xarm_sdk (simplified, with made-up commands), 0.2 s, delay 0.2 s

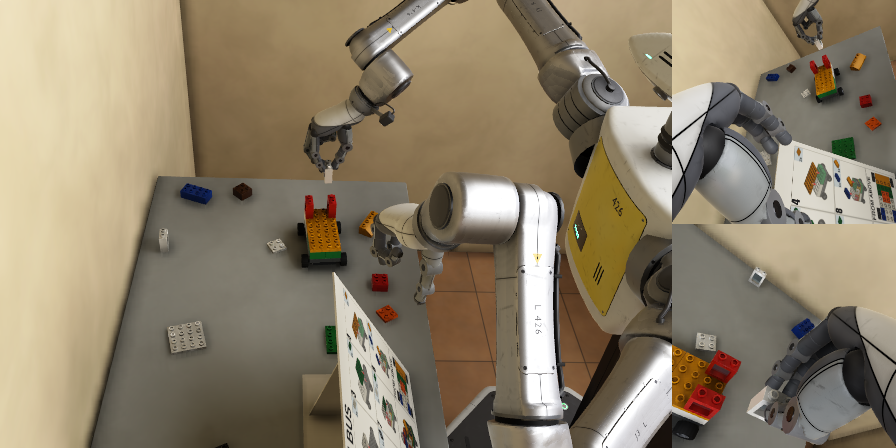R 557 -359 151, 1 1 -100, 100 -2 1, 10, tips 16 37 134, 27 62 136, 7 64 135, -11 46 61. L 478 181 370, 0 0 -100, -45 89 0, 67, tips 12 -9 134, 25 -92 136, 7 -92 135, -11 -43 71. Base. Camera 642 878 1076, -7 -75 -66, -100 4 6
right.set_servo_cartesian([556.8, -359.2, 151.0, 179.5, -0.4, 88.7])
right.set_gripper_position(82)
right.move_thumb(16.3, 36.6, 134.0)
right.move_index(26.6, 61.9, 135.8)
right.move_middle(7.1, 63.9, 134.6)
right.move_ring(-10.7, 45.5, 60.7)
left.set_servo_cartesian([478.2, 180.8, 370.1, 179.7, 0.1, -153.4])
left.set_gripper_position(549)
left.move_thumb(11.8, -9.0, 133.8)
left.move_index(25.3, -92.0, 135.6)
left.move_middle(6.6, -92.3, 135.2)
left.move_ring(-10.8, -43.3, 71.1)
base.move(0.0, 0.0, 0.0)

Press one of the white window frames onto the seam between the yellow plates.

right.set_servo_cartesian([546.8, -271.8, 153.4, 179.1, -0.4, 91.5])
right.set_gripper_position(0)
right.move_thumb(18.3, 60.7, 125.0)
right.move_index(22.8, 48.4, 130.8)
right.move_middle(5.9, 54.1, 129.8)
right.move_ring(-10.7, 45.5, 60.6)
left.set_servo_cartesian([479.1, 181.3, 369.7, 179.8, 0.1, -153.4])
left.set_gripper_position(548)
left.move_thumb(11.5, -8.7, 133.8)
left.move_index(25.2, -91.8, 135.6)
left.move_middle(6.6, -92.3, 135.1)
left.move_ring(-10.8, -43.2, 71.1)
base.move(-0.1, -0.1, 0.0)
